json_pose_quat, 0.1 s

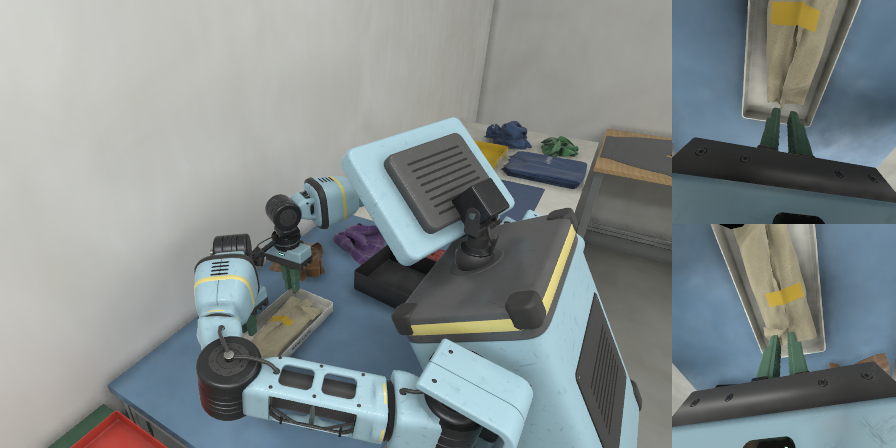R 564 6 112, -7 1 -100, 100 0 -7, 11. L 563 172 98, -7 0 -100, -100 0 7, 12. Base. Camera -28 707 821, 47 -72 -50, -84 -54 -1
{"right": {"position": [0.564, 0.006, 0.112], "rotation": [0.030, -0.708, -0.705, 0.021], "gripper": 0.011}, "left": {"position": [0.563, 0.172, 0.098], "rotation": [0.025, 0.705, -0.708, -0.027], "gripper": 0.012}, "base": [0.000, 0.000, 0.000]}

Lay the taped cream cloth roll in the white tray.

{"right": {"position": [0.564, 0.008, 0.110], "gripper": 0.020}, "left": {"position": [0.562, 0.173, 0.099], "rotation": [0.025, 0.706, -0.708, -0.027]}}
